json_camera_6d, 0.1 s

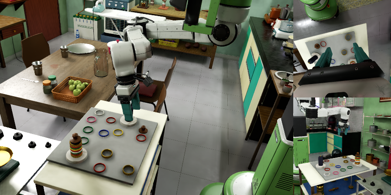R -52 53 940, 13 88 46, -30 48 -83, 68. Base. Camera 817, 8 -85 -52
{"arm": {"position": [-0.052, 0.053, 0.940], "rotation": [0.943, 0.028, -0.331, -0.303, 0.476, -0.826], "gripper": 0.068}, "base": [0.000, 0.000, 0.000]}

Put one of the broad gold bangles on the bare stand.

{"arm": {"position": [-0.055, 0.103, 0.957], "rotation": [0.929, -0.048, -0.367, -0.303, 0.471, -0.828], "gripper": 0.068}, "base": [0.000, 0.000, 0.000]}
